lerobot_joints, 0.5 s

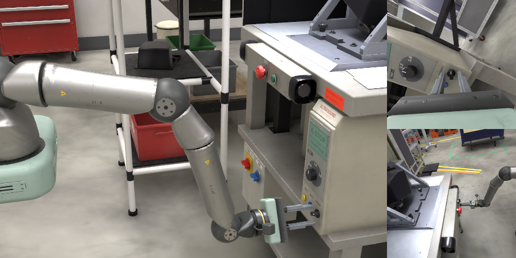R joints 15 90 -1 74 -15 -74 66, 760 -143 555, 100 0 -1, -1 -50 -87, 30. Torso joints 379. Camera 235 -1084 1267, 21 89 -41, 97 -23 -1
{"j1.pos": 15.0, "j2.pos": 90.0, "j3.pos": -1.4, "j4.pos": 73.8, "j5.pos": -15.4, "j6.pos": -74.4, "j7.pos": 65.6, "grip.pos": 27, "t1.pos": 378.8}

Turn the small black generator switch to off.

{"j1.pos": 14.8, "j2.pos": 90.4, "j3.pos": -1.3, "j4.pos": 72.3, "j5.pos": -15.3, "j6.pos": -73.2, "j7.pos": 65.7, "grip.pos": 27, "t1.pos": 378.8}
